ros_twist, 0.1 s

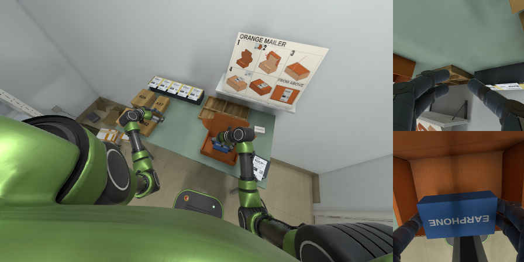R 459 -40 936, 8 -1 -100, -12 -99 0, 89, tips 0 -53 145, 12 53 147, -12 53 147. L 553 391 963, 47 -58 -67, 78 63 0, 24, tips 0 21 145, 12 -20 146, -12 -20 146. Base. Camera 98 19 1680, 49 14 -86, 27 -96 0

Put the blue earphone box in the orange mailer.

right_twist: {linear: {x: 0.002, y: -0.003, z: -0.034}, angular: {x: 0.00, y: 0.00, z: 0.00}}
right_gripper: {position: 0.074}
right_thumb: {thumb_x: 0.000, thumb_y: 0.000, thumb_z: 0.000}
right_index: {index_x: 0.000, index_y: 0.000, index_z: 0.000}
right_middle: {middle_x: 0.000, middle_y: 0.000, middle_z: 0.000}
left_twist: {linear: {x: 0.000, y: 0.000, z: 0.000}, angular: {x: 0.00, y: 0.00, z: 0.00}}
left_gripper: {position: 0.024}
left_thumb: {thumb_x: 0.000, thumb_y: 0.000, thumb_z: 0.000}
left_index: {index_x: 0.000, index_y: 0.000, index_z: 0.000}
left_middle: {middle_x: 0.000, middle_y: 0.000, middle_z: 0.000}
cmd_vel: {linear: {x: 0.000, y: 0.000}, angular: {z: 0.00}}
